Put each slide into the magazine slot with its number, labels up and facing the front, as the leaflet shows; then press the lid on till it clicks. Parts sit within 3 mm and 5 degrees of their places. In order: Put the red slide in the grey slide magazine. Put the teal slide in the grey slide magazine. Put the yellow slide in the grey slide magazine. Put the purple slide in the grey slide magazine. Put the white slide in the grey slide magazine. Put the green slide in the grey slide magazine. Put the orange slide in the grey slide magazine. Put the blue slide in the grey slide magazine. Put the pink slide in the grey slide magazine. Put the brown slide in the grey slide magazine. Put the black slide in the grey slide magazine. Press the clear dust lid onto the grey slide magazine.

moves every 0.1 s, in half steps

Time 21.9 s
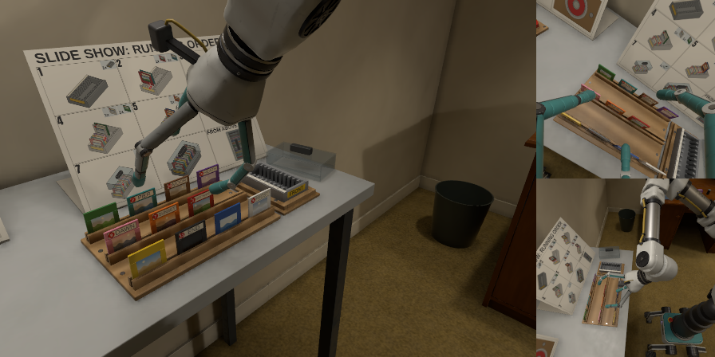C527 R470552367451576543570504571102t500443700i550529700m450529700e559459395

R515508529451580544500t500511500i490494500m510494500e527546535
R515508529451582544500t500512500i490494500m510494500
R515506529453582544500t500512500i490494500m510494500
R513508528452582546500t500501500i499499500m501499500
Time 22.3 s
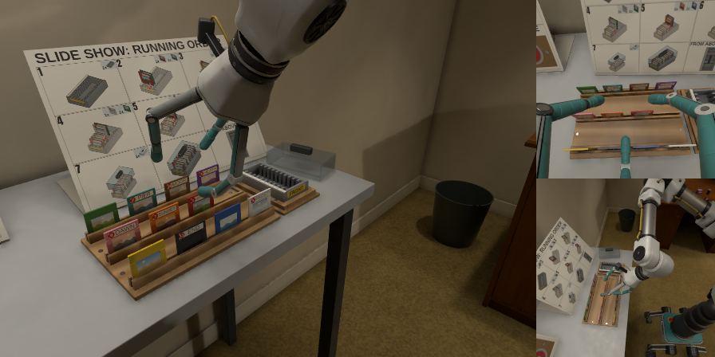C527 R473553373452576545588541524073t500458700i538522700m462522700e563467401

R513508526452582546500t500510498i487493498m513493498
R515508529452580546500t500503500i498499500m502499500e531546527
R515510529455578545500t500504500i496498500m504498500
R511514524461568541500
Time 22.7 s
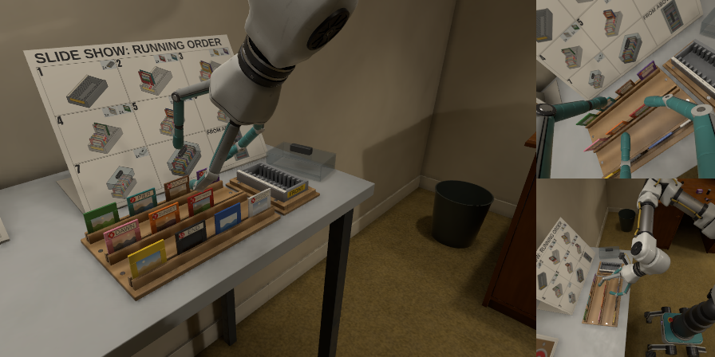C527 R475555378453575546574562475064t500462699i534520699m467519699e568475406

R507522520467556533500
R502526514479536521500
R498530508490520510500
R496532504
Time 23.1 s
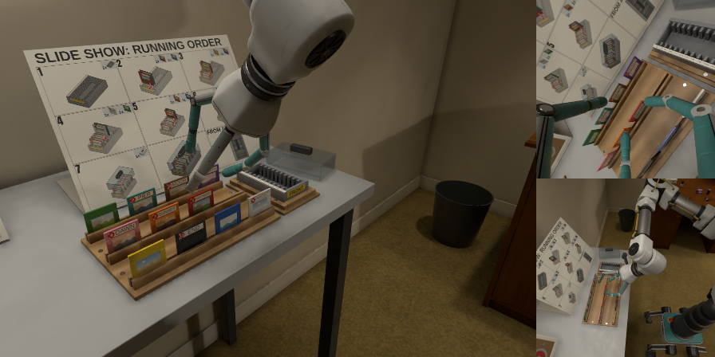C527 R476560381454575547554566447064t500462699i534519699m467519699e570482408

R494530502
R496520500
hold
R500500498
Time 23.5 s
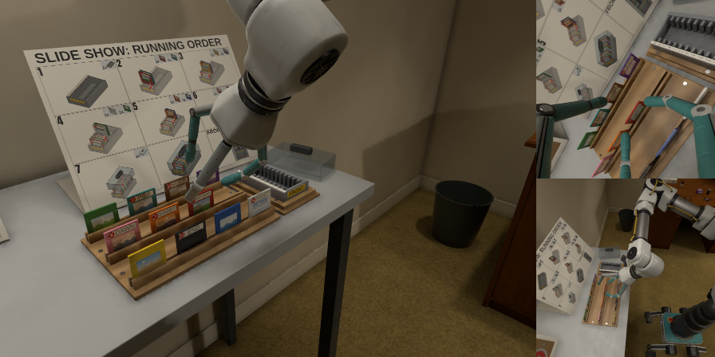C527 R475564382454576547554566447064t500462699i534519699m467519699e569485408

hold
hold
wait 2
R498496494
hold
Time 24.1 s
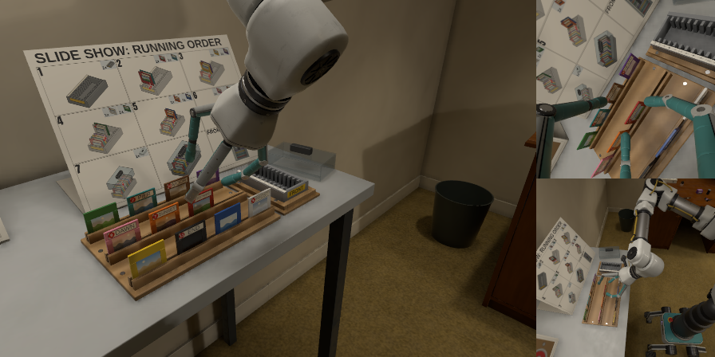C527 R475564382454576547554566447064t500462699i534519699m467519699e569485408

hold
R500496496
hold
hold
R490504508
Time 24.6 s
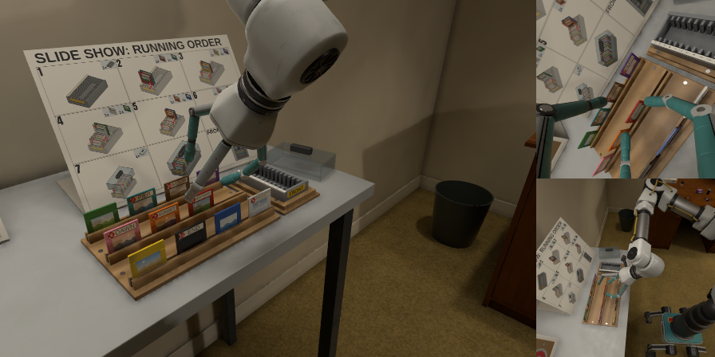C527 R475564382454575547554566447064t500462699i534519699m467519699e568484408

R479512515e500508502
R477520517e498512502
R484520511e502512504
R492520504500500502500e504512504
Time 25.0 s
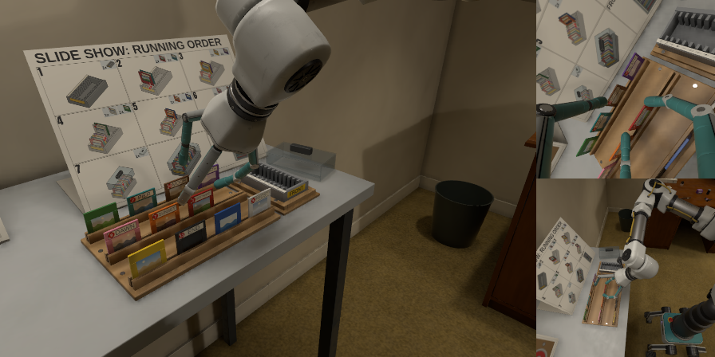C527 R471567385454576547554566447064t500462699i534519699m467519699e568486408

R498520498
hold
R500506498
hold
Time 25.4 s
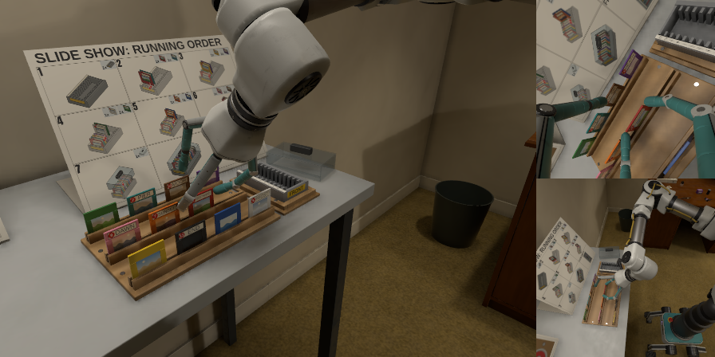C527 R471570385453575547553566447064t500462699i534519699m467519699e567487408

Rt500503500i498499500m502499500
Ri497498500m503498500
Rt500507499i491495499m509495499
Rt500501500i499500500m501500500
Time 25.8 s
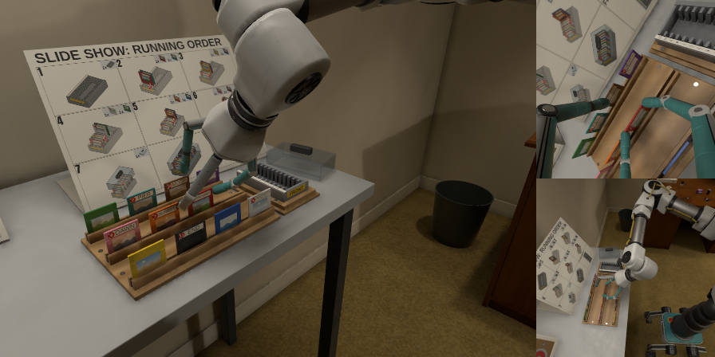C527 R471570385453575547553566447055t500467699i530517699m470516699e567487408

Rt500504499i495497499m505497499
Rt500498501i499501500m500501500
Ri499500500
hold
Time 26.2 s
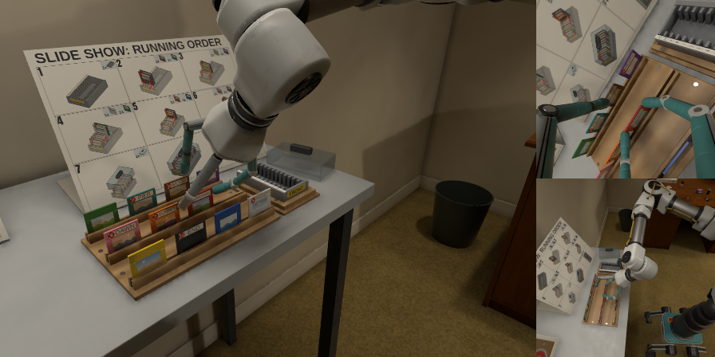C527 R471570385453575547553566447057t500466700i530517700m469517699e567487408

Ri499500500m501501500
hold
R500494498m502500500
R500476496i498500500
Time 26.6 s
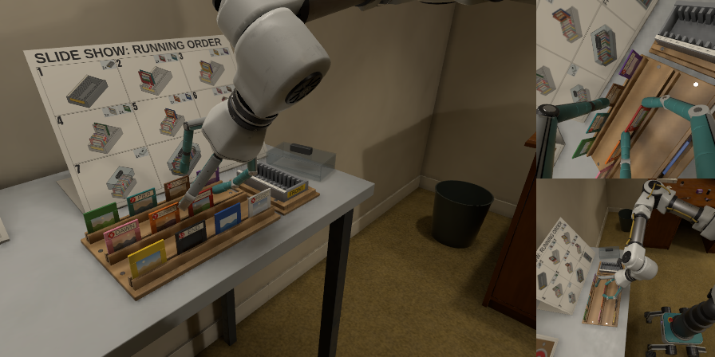C527 R471569385453575547553566447057t500465700i531517700m469518700e567487408

R500452498
R504422498
R514406504m502500500e538454503
R543420517e570460510
